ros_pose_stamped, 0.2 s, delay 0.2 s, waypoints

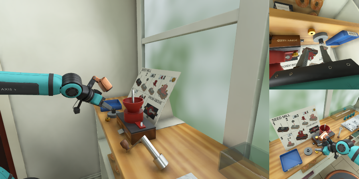R 450 98 85, 68 35 -65, -45 89 0, 39. Camera 328 -614 334, 36 91 -22, 93 -38 -3
pose: {position: {x: 0.4500, y: 0.0980, z: 0.0854}, orientation: {x: -0.212, y: 0.882, z: 0.098, w: 0.408}}
gripper: {position: 0.0394}

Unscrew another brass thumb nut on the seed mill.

pose: {position: {x: 0.5189, y: 0.1347, z: 0.1354}, orientation: {x: -0.115, y: 0.956, z: 0.032, w: 0.268}}
